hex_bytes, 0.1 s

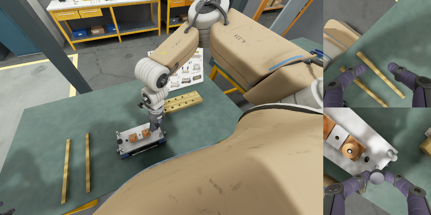R -20 499 240, 1 100 0, 50 0 87, 18, tips 0 -17 145, 0 17 146. L -496 462 -64, 1 100 0, -95 1 30, 36, tips 0 27 146, 0 -26 147. Base. Head -32 55. Camera 633, 0 82 57, 100 0 0

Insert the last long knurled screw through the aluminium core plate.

80080985F800800800F9D800800800800800800800800800800800800B5C800800800800800800800800800800800
